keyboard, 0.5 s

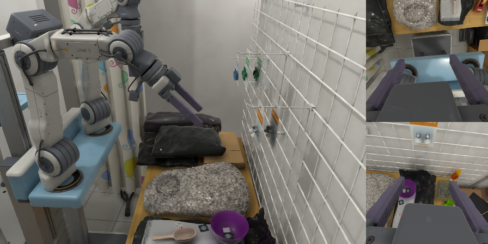R 37 312 663, 71 71 -4, -6 0 -100, 80. L -177 284 985, 0 100 0, -6 0 -100, 80. Camera 918, 0 45 89, 100 0 0

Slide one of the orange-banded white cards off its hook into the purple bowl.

R> d62 r7 w11 k1 l14
